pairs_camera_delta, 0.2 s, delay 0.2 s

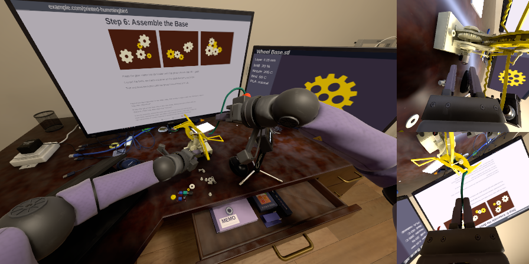R 65 -40 372, -53 0 85, -85 -7 -53, 3. L -9 92 517, 49 -5 87, 43 -85 -29, 24. Head -15 34. Camera 422, 0 -83 -57

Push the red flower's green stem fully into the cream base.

R: position x=-54 y=+23 z=+33 rotation rx=+13.1 ry=+0.7 rz=-24.5 grip=-3 | L: position x=-12 y=+12 z=-15 rotation rx=-4.8 ry=-19.3 rz=-8.3
